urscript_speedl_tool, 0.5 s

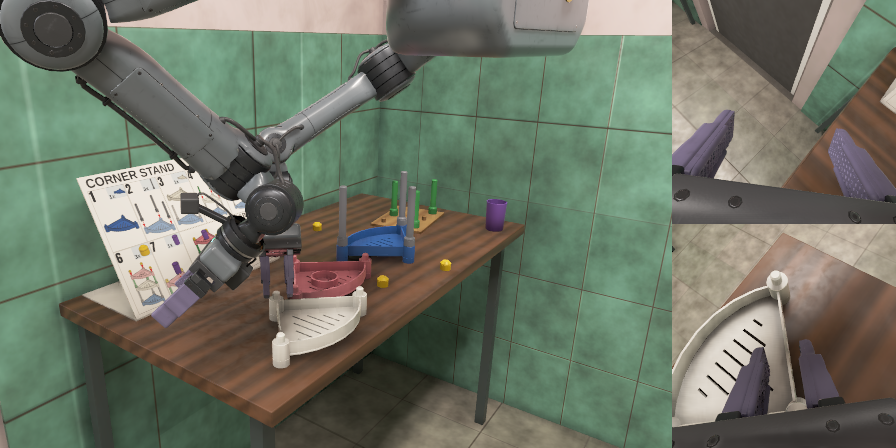R -103 439 947, 10 79 -61, -99 1 -15, 32. L -231 363 748, -72 70 3, 4 0 100, 94. Base. Camera 1245, 0 31 95, 100 -1 0

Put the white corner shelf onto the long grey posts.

speedl(in_tool([-0.025, 0.004, 0.083, -0.01, -0.01, -0.01]), a=5) # right
rq_move(169) # right
speedl(in_tool([0.000, 0.000, 0.000, 0.00, 0.00, 0.00]), a=5) # left
rq_move(0) # left
set_base([0.000, 0.000, 0.000])
